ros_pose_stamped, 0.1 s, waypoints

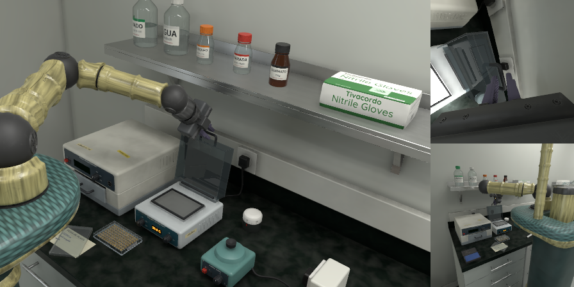R 695 0 1195, 71 -1 -70, 70 1 71, 18. Camera -285 -763 1796, 71 53 -46, 62 -78 6
pose: {position: {x: 0.6948, y: -0.0001, z: 1.1947}, orientation: {x: 0.650, y: 0.655, z: 0.269, w: 0.276}}
gripper: {position: 0.0176}

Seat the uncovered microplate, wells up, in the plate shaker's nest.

pose: {position: {x: 0.6973, y: 0.0026, z: 1.1931}, orientation: {x: 0.649, y: 0.656, z: 0.269, w: 0.275}}
